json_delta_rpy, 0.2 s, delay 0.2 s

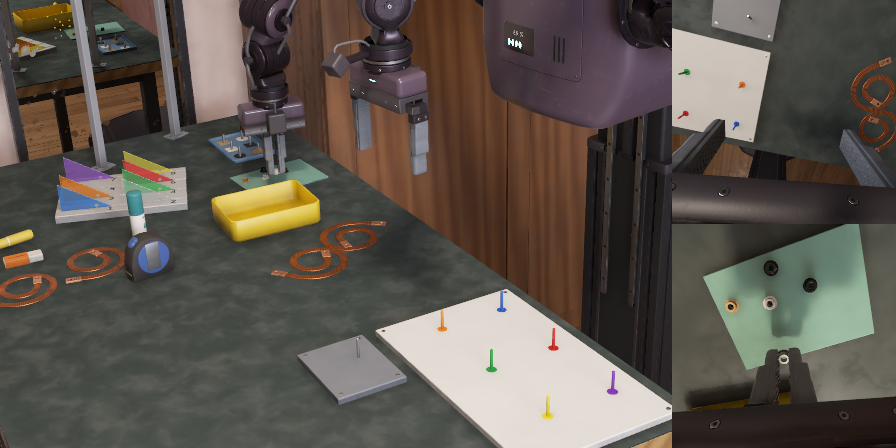R 264 -531 44, 0 0 -100, -95 30 0, 9. L 374 -34 248, 0 0 -100, 0 -100 0, 110. Base. Camera 1212 1092 811, -50 -75 -43, -82 57 -6

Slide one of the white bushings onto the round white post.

{"right": {"position": {"x": -5.1, "y": -31.9, "z": 12.6}, "rotation": {"roll": 0.0, "pitch": 0.0, "yaw": -0.3}, "grip": 0.00}, "left": {"position": {"x": -0.2, "y": 0.5, "z": 0.1}}}
